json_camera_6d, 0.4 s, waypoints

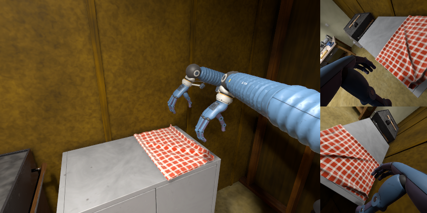R 136 12 1046, 14 84 52, -92 30 -23, 95, tips 15 -14 141, 23 96 142, 6 96 142, -11 97 138. L 233 117 745, 19 90 40, 93 -29 21, 94, tips 15 13 141, 23 -96 143, 6 -96 142, -11 -97 138. Camera 1455, -1 -94 -33
{"right": {"position": [0.136, 0.012, 1.046], "rotation": [0.353, 0.449, -0.821, -0.924, 0.303, -0.232], "gripper": 0.095, "thumb": [0.015, -0.014, 0.141], "index": [0.023, 0.096, 0.142], "middle": [0.006, 0.096, 0.142], "ring": [-0.011, 0.097, 0.138]}, "left": {"position": [0.233, 0.117, 0.745], "rotation": [-0.302, -0.333, 0.893, 0.934, -0.293, 0.207], "gripper": 0.094, "thumb": [0.015, 0.013, 0.141], "index": [0.023, -0.096, 0.143], "middle": [0.006, -0.096, 0.142], "ring": [-0.011, -0.097, 0.138]}}

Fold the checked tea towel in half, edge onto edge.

{"done": true}
